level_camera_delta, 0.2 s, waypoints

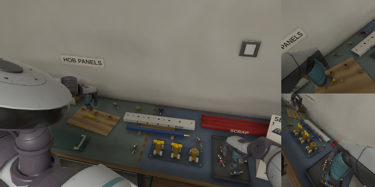R 371 857 655, -8 99 9, -19 -11 98, 28, tips 21 24 153, 22 91 155, 9 54 93. L -305 835 1031, 1 100 5, -36 5 -93, 11, tips 21 -36 153, 23 -80 155, 9 -54 92. Base. Camera 954, -2 59 81, 100 3 0

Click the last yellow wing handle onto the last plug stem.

R500500500500500500499t500501500i500499500m500500500 L470526519500501500501t500501500i500500500m500500500 B500500500
